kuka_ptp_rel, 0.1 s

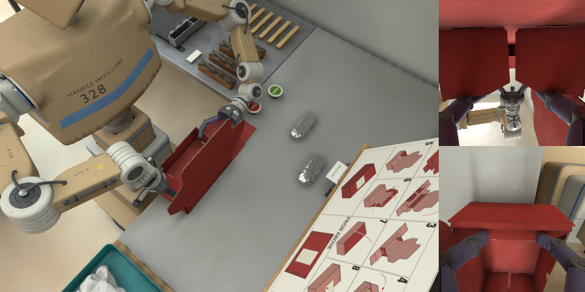R joints 96 20 -101 103 -66 4 -8, 367 -93 94, 0 24 -97, -100 -3 0, 60, tips 0 -38 145, 0 38 146. L joints 44 51 -80 86 -15 48 -51, 359 128 80, 4 -99 -11, 100 5 -1, 64, tips 0 40 146, 0 -41 146. Torso joints 475. Base. Camera 736 -281 1070, -30 37 -88, 77 63 -1

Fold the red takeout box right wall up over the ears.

R: PTP_REL {A1 0.17, A2 -0.02, A3 0.02, A4 -0.97, A5 -0.08, A6 1.39, A7 -1.37}
R: GRIP(60.5)
L: GRIP(64.4)
